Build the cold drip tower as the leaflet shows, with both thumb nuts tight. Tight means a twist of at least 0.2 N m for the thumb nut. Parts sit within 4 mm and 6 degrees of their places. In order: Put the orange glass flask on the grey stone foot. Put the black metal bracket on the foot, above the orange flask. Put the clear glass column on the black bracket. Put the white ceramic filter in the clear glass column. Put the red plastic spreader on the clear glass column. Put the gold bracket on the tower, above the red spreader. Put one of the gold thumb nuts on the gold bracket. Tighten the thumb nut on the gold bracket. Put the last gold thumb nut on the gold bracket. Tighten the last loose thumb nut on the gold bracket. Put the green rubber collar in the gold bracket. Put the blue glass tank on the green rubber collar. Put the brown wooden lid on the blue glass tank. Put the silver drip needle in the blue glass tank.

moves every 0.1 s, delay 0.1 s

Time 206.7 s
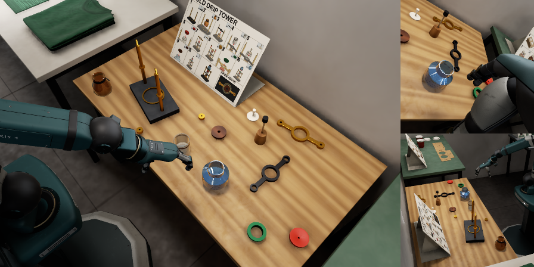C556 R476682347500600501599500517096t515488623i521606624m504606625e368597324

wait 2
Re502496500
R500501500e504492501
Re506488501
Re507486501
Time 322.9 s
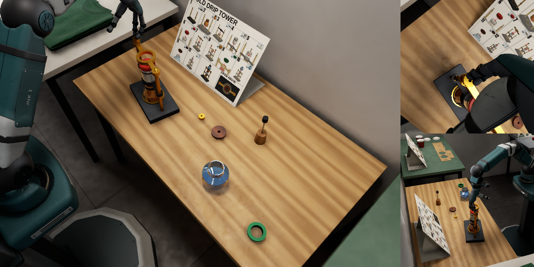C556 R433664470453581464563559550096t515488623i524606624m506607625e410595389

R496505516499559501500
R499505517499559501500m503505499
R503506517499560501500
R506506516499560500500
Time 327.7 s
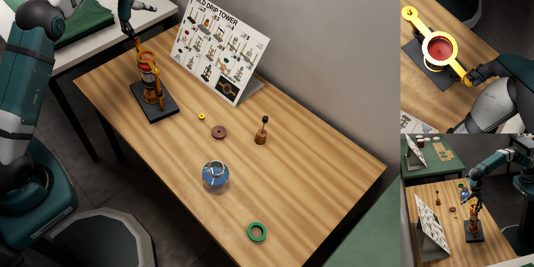C556 R450665481552580529430560460096t515488623i524606624m506604625e411604397

R504504484501560499500m500504499
R501504484500560500500
R497504485500560500500m501505499
R494504486500560500500m501505500
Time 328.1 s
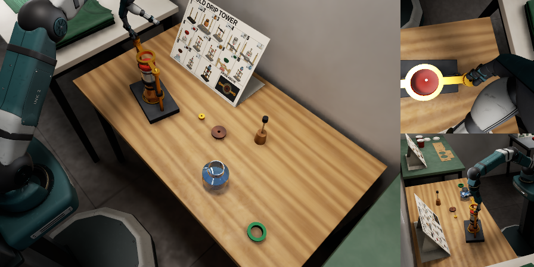C556 R450665472556580478425560529096t515488623i524606624m506605625e412604396

R490504488500560500500
R488504490500560500500
R486504493499560500500m500506500
R485504496499560501500
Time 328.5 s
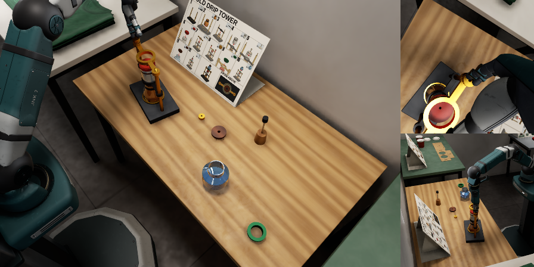C556 R444665467519580444475559577096t515488623i524606624m506605625e412600393

R484504499499560501500
R484504503499560501500
R485505507499560501500m501506500
R487505510498560501500
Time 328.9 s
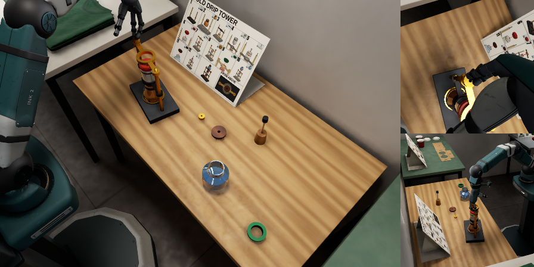C556 R436665468468581451543559568096t515488623i524606624m505605625e411596390

R489505513498560501500m502507500
R492505515498559501500
R495505516499559501500
R499506517499560501500m503506499
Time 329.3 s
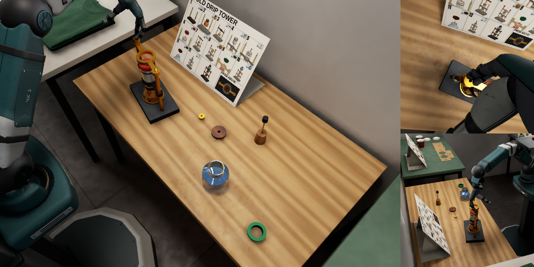C556 R431664475440580494580560510096t515488623i524606624m505606626e409595389

R503506517499560501500
R506506516499560500500
R509506514500559500500
R512506512500559500500
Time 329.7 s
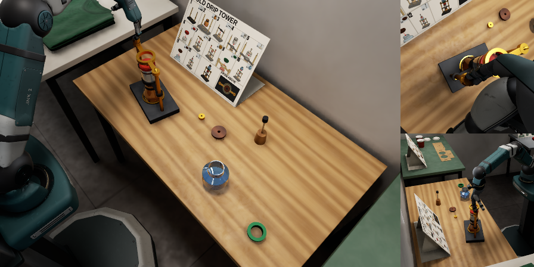C556 R434664483457580542557560444096t515488623i524606624m507607625e408596391

R515506509500560500500m502505500
R515506506501555500500
R510506504501535499500m501504500
R505506502501513500500
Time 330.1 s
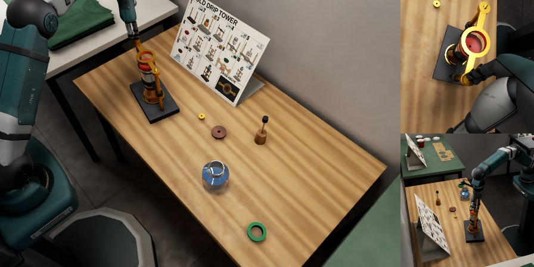C556 R441664486500581559499559419096t515488623i524606624m507607625e409600394

hold
hold
R501500503
R501496503502499499500
R498495502502489500500m500504500
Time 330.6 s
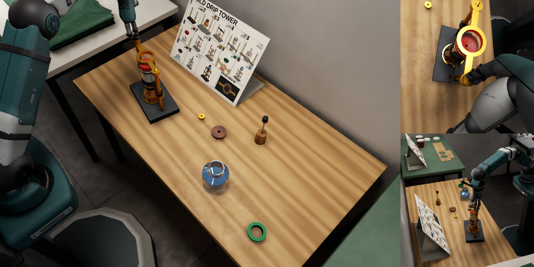C556 R441664486503581559495559419096t515488623i524606624m507608625e409601395

R494495500501477500500m499500500
R490497498501461500500m499497500
R487499495501448500500m499495500
R486500491500442500500
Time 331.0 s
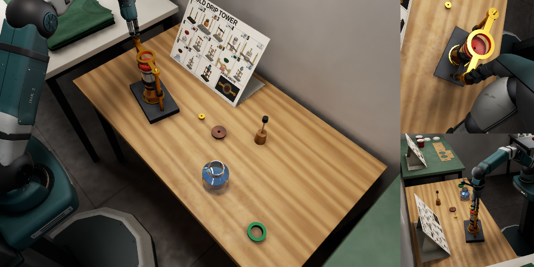C556 R438663487483580557523560423096t515488623i524606624m507610625e409599393

R488500488500441500500
R491500486500441500500
R494499485500441500500
R498500484500441500500
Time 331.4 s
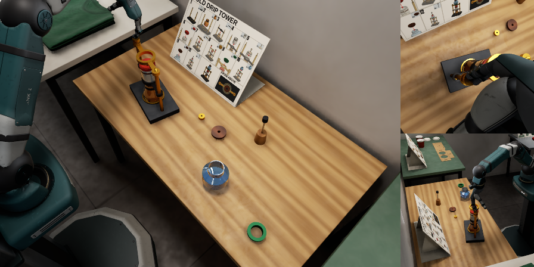C556 R432663480445580523574560469096t515488623i524606624m506606625e408595390

R501500484500441500500
R505500484500441500500
R508500485500441500500
R511500488500442500500
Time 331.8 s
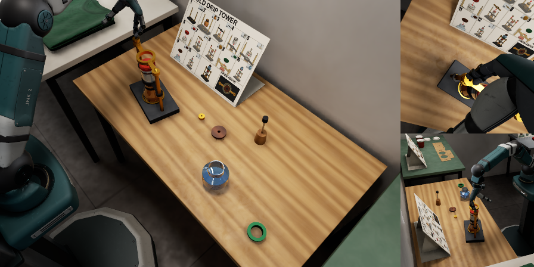C556 R432663472447580472570560538096t515488623i524606624m506606625e410595389

R514500491500441500500
R515500494500442500500
R516500496500441500500
R516500500499441500500
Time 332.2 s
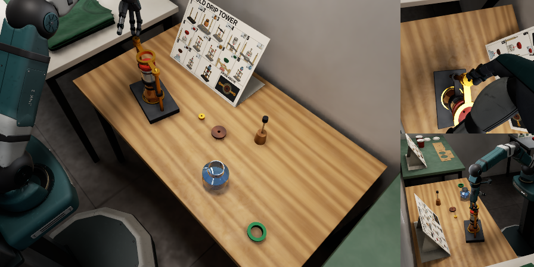C556 R439663466489580441515560579096t515488623i524606624m506606625e411597391

R516500505499441500500
R515501508500441500500
R512500510500442500500
R509500512500442500500
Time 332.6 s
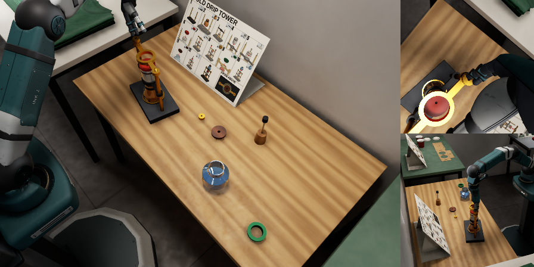C556 R448663468539580454448560561096t515488623i524606624m506606625e413601394

R506500515500441500500
R503500516500441500500
R499500516500441500500
R496500516500441500500
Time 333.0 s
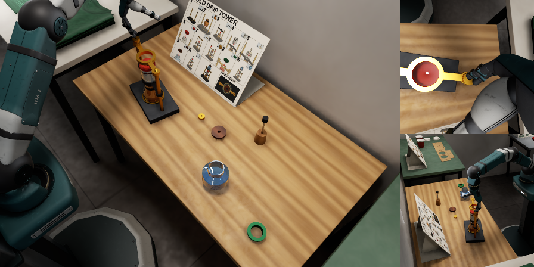C556 R452663476560580501420560499096t515488623i524606624m506606625e412604396

R493500514500443500500
R493502510500454500500
R494505506500468500500
R496507503500483500500
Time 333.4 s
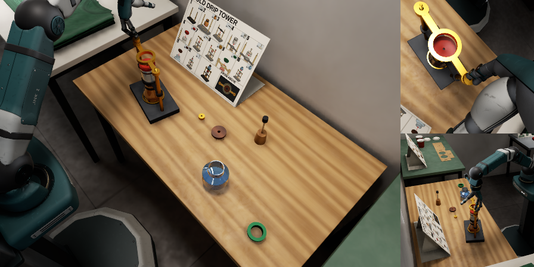C556 R448663484541580544446560441096t515488623i524606624m506606625e410603396

R499508500500499500500
R505505496500524500500
R510504492500547500500m500502500
R510504488500558500500m500503500
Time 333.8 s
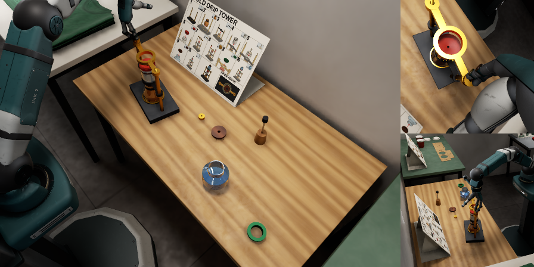C556 R448665483540580544446560441096t515488623i524605624m506604625e410603396

R507504486501560499500
R504504485501560499500m500504501
R501504484500560500500
R497504485500560500500m500505500
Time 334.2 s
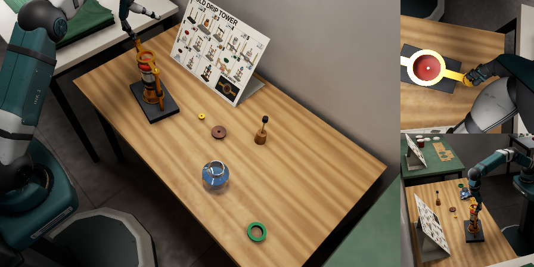C556 R451665476560580498420560503096t515488623i524605624m506604625e412604397

R494505486500560500500
R491505487500560500500m500506499
R488505490500560500500m500507500
R486504493499560500500
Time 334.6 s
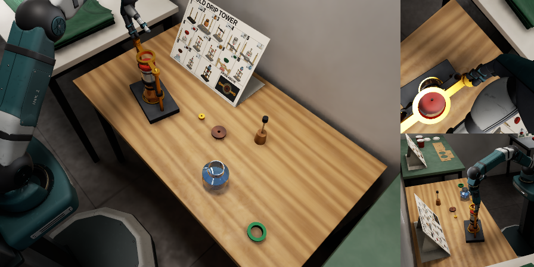C556 R447665468537580453452560564096t515487623i524606624m506604625e412601394

R485504496499560501500
R485505500499560501500m500507499
R485505503499560501500m500508499
R485505507498560501500
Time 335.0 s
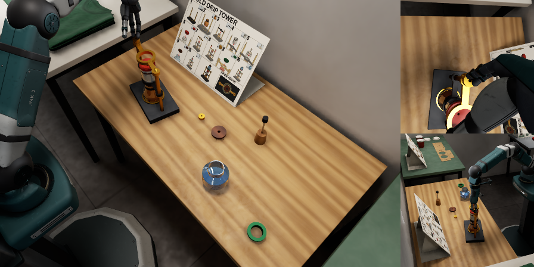C556 R439665467486581443519559579096t515487623i524606624m506605626e411597391

R487505510498560501500m501508499
R490505513498560501500m501508499
R492505515499560501500
R496505516499560501500m502509498
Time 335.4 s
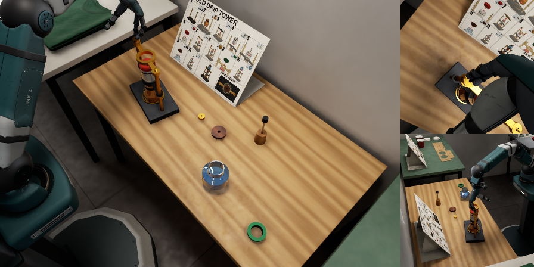C556 R432665472446580475572559535096t515487623i524606624m505605626e410595389

R499506516499559501500
R503506516499559501500
R507506516499560501500
R510506515499560500500m502507500
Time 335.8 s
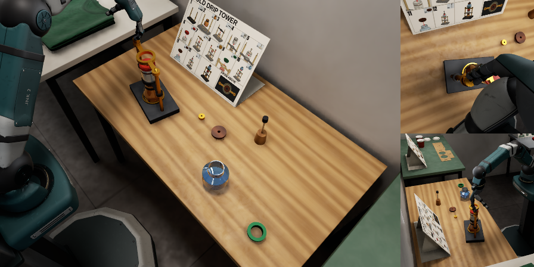C556 R432665480446580526572560467096t515487623i524606624m506607625e408595390

R512506512500559500500m502506500
R514506509500559500500
R515506505501556500500
R510507503501535499500m501505500
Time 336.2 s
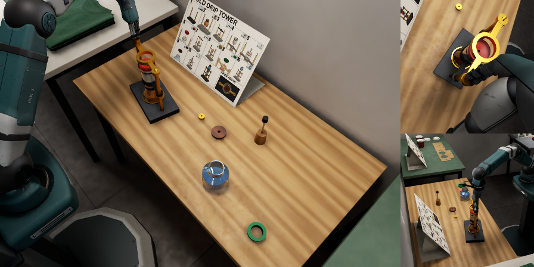C556 R439665486485581557519559422096t515488623i524606624m507608625e409599394

R505506502501513500500
R502506503m500505500
hold
hold
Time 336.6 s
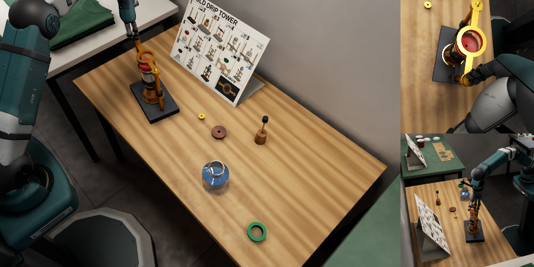C556 R442665486503581559495559419096t515488623i524606624m507607625e409601395

R501501503
R500497503502499499500
R497496502502489499500
R494495500502476500500m500501499
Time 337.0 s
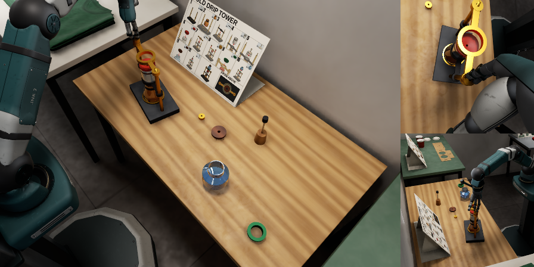C556 R442664487503581559496559419096t515488623i524606624m507610625e409601395

R490497498501461500500m499497500
R487499495500448500500m499495500
R487500492500443500500
R488499488501441500500
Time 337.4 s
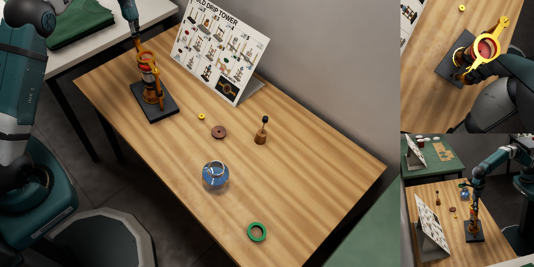C556 R436663486471580552539560430096t515488623i524606624m506609625e408598392

R491500486500441500500
R494500485500442500500
R498501484500441500500
R501500483500441500500
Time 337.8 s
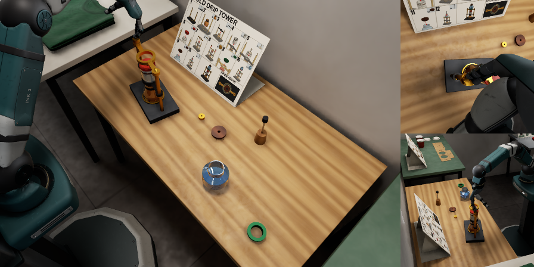C556 R431663478441580511579560486096t515488623i524606624m506607625e409595390

R505499484500441500500
R508500486500441500500
R511500488500441500500
R513500490500441500500
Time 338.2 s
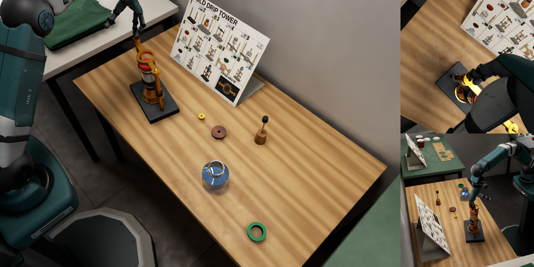C556 R433663470455580461560560552096t515488623i524606624m506607625e410595389

R515500493500441500500
R516500497500442500500
R517500501499441500500
R516500504499441500500
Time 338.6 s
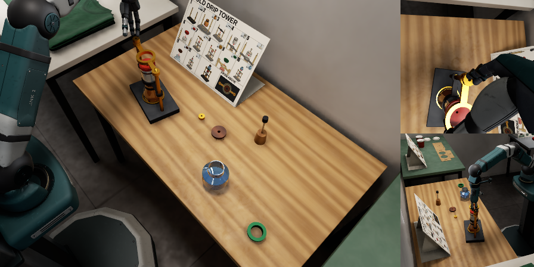C556 R441663466502580440498560580096t515488623i524606624m506607625e412598391

R515501507500441500500
R512500510500442500500
R509500513500441500500
R506500515500441500500
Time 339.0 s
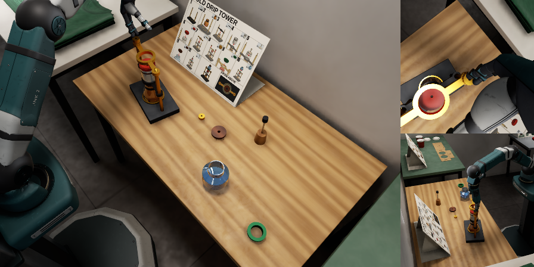C556 R449663470548580464436560548096t515488623i524606624m506607625e412602395

R503500516500441500500
R499500517500441500500
R496500516500441500500
R493500514500444500500
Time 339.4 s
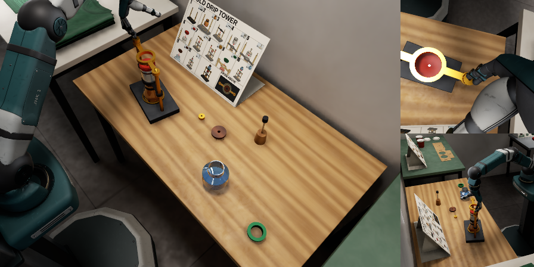C556 R451663479558580515423560480096t515488623i524606624m506607625e411604397

R493502510500455500500
R494505506500468500500
R496507503500483500500
R499507500500499500500
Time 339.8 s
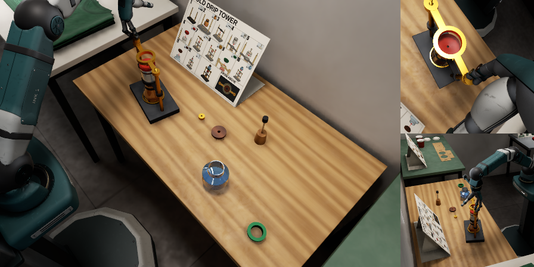C556 R448664485536580548452560436096t515488623i524606624m506607625e410603396

R505506496500524500500
R510505491500547500500
R510505488500557500500
R507505486501560500500m500503501
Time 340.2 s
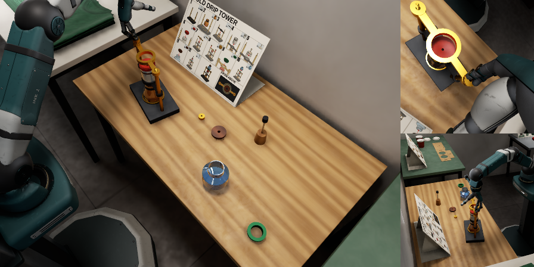C556 R449665482548580535435560453096t515488623i524605624m506604625e411604397

R504504484501561499500m501504501
R501504484500560500500m500505500
R497505485500560500500
R494505486500560500500m501506499
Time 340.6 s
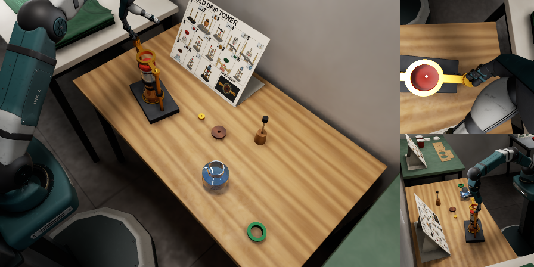C556 R451665473558580485423560520096t515488623i524605624m506604626e412604396

R491505487500560500500i500502499
R488505490500560500500m501507499
R485505493499561500500
R484504496499561501500m500508500
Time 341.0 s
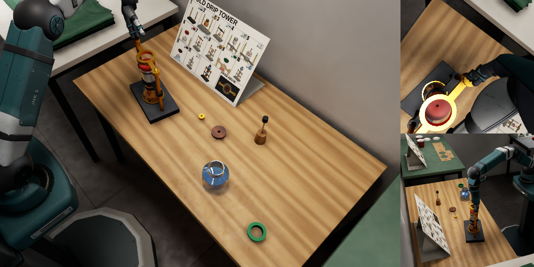C556 R445665467526580446467559573096t515487623i524604625m506604625e412600393

R484504500499560501500i500502499m501508500
R485504503499559501500m501509500
R486505507498560501500
R487505511498560501500m501509499
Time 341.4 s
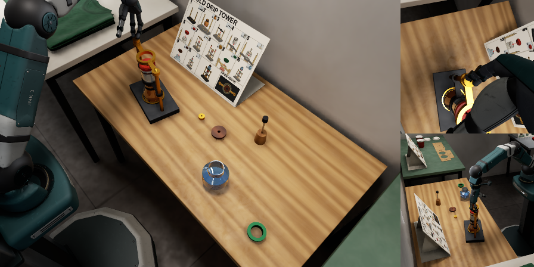C556 R436665467474581448536559573096t515487623i523602625m506605626e411596390

R489506513498559501500
R492506515498559501500m502509499
R495506516499560501500
R500506517499560501500m503508499
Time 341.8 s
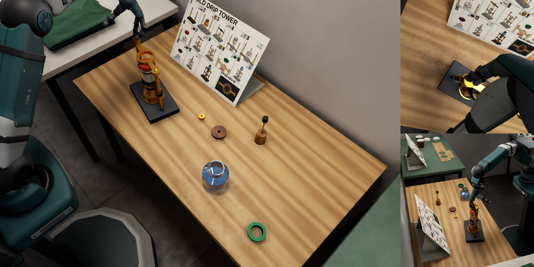C556 R431665474442580488578560518096t515487623i523602626m505606625e409595389

R503507517499560501500
R506507516499559501500
R509507514499559500500
R512507512500559500500
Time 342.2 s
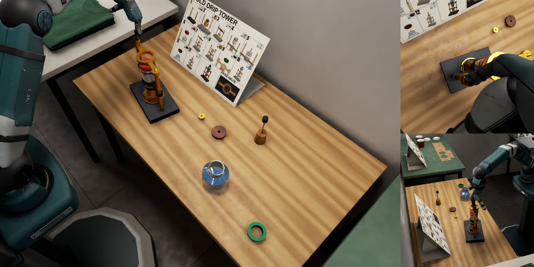C556 R433665482453580537563560450096t515487623i523602626m506607625e408596391

R514506509501559499500
R514504506501555499500m501504500
R509498505501535499500m499503500
R503491504501514499500m498500500
